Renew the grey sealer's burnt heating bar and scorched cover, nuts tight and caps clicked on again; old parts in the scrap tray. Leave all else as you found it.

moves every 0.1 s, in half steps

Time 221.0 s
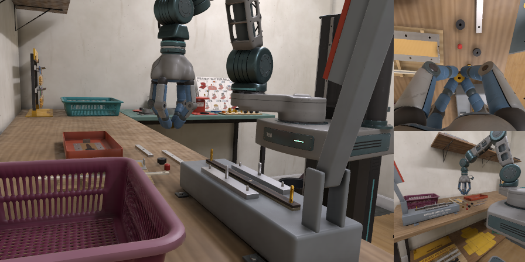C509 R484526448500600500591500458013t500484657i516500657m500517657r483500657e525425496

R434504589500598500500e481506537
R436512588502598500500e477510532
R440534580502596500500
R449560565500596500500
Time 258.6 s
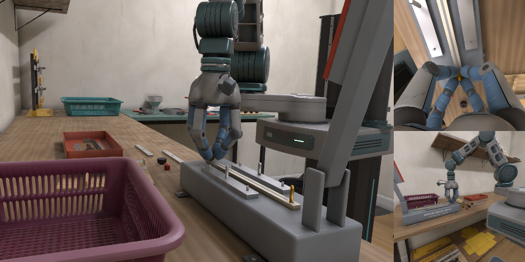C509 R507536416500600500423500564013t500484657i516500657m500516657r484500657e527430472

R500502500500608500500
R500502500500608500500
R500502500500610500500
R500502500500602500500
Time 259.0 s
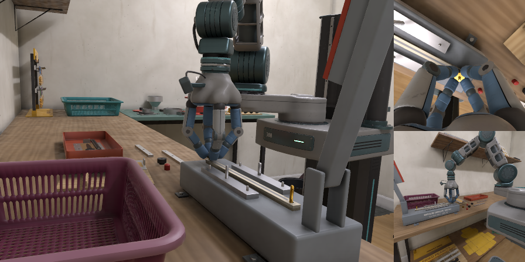C509 R507536416500600500493500600013t500484657i516500657m500516657r484500657e527430472

R500502500500564500500i484499491r516499491
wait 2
Ri484499492r516499492
Rt500508496i488499494m500486493r512499494
R500502500500496500500t500503499i496500498m500495498r504500498
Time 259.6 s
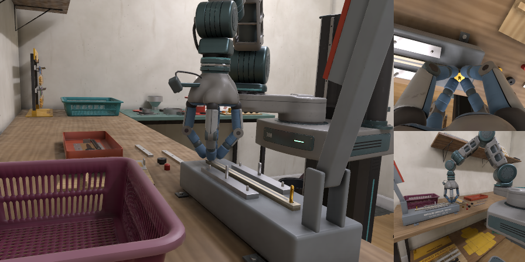C509 R507536416500600500511500599013t500484657i516500657m500516657r484500657e527430472

R500502500500490500500t500499500i501500500m500501500r499500500
R500502500500478500500t500497500i503500500m500503500r497500500
R500502500500462500500t500495500i505500500m500505500r495500500
R500502500500432500500t500494500i506500500m500506500r494500500
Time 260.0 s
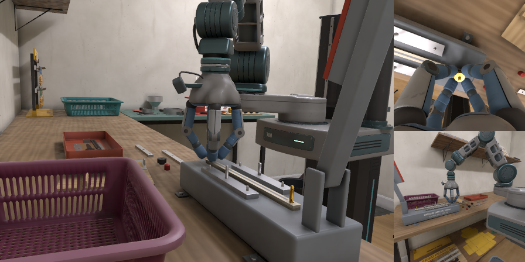C509 R507537416500600500496500600019t500481657i520500657m500519657r481500657e527430472

R500500500500406500500i504500500
R500500500500394500500m500502500
R500500500500392500500
R500500500500392500500e500504508
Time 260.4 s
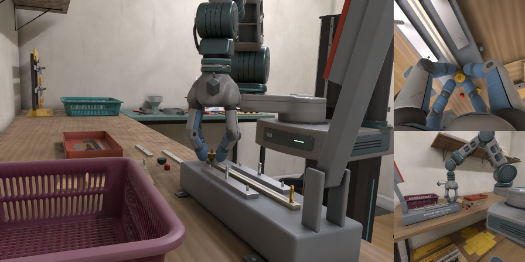C509 R507537416500600500429500570028t500476657i524500657m500524658r476500657e527430472

R500500500500392500500
R500500502500392500500
R500500500500392500500
R500500500500392500500
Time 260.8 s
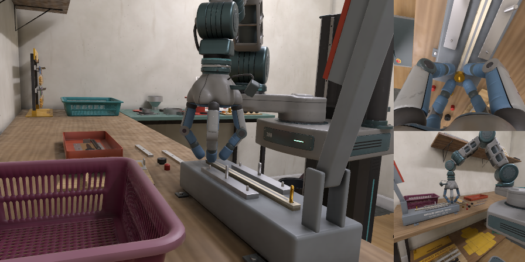C509 R507537416500600500400500497028t500476657i524500657m500523658r476500657e527431472

R500498500500392500500
R500500500500392498500
R500500500500392500500
R498500500500392500500e499506504
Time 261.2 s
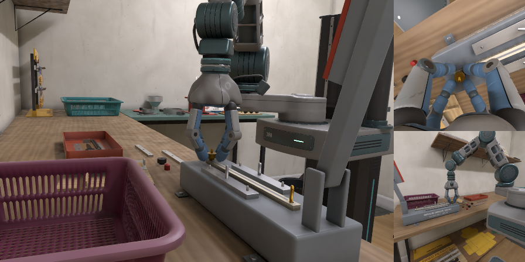C509 R507537416500600500433500425028t500476657i524500657m500523658r476500657e527431473

R500500500500392500500
R500500500500392500500
R500500500500392500500
R500500500500392500500
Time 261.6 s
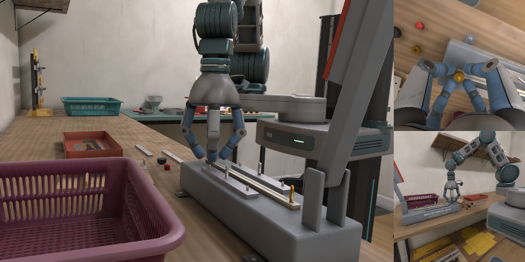C509 R507537416500600500508500400028t500476657i524500657m500523658r476500657e527432473

R500500500500392500500
R500500500500392502500
R500500500500392502500
R500500500500392500500
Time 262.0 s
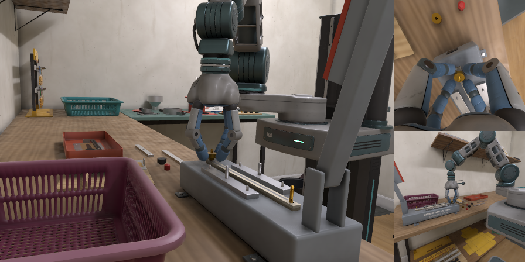C509 R507537416500600500578500437028t500476657i524500657m500523658r476500657e527431473

R500500500500392500500e499510504
R500500500500392500500
R502498502500392502500
R500500498500392502500
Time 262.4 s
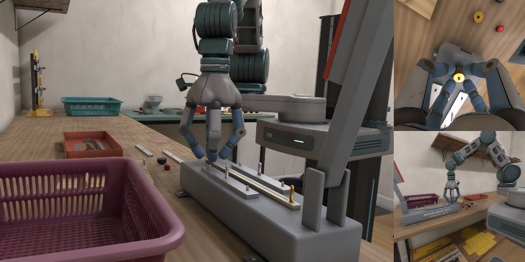C509 R507537416500600500599500513028t500476657i524500657m500523658r476500657e527433474

R500500498500392500500
R500500502500392500500
R500500502500400500500
R500500500500438500500
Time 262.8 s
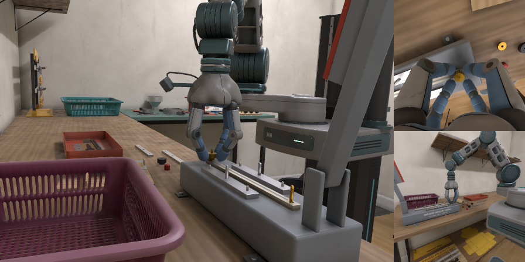C509 R507537416500600500561500579028t500476657i524500657m500523658r476500657e527432474

R500500500500478500500
R500500500
hold
Rt500504500i496500500m500495500r504500500
